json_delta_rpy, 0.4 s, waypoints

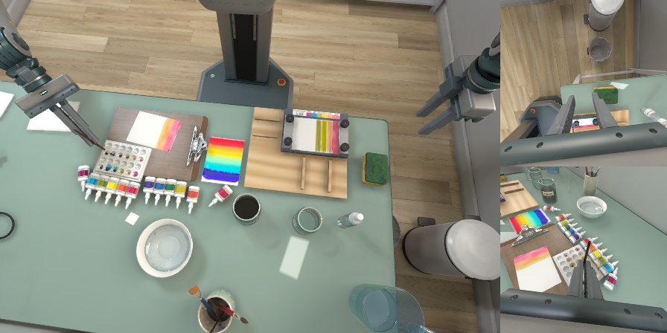R 621 -334 117, 48 49 -73, 71 -70 0, 5. L 496 543 178, 0 0 -100, 100 4 0, 40. Base. Camera 863 145 770, -31 -5 -95, -12 99 -1

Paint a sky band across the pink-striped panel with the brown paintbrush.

{"right": {"position": {"x": -7.5, "y": 51.2, "z": 71.5}, "rotation": {"roll": -0.6, "pitch": 0.2, "yaw": 3.5}, "grip": 0.00}, "left": {"position": {"x": -0.2, "y": -0.2, "z": 0.4}}}
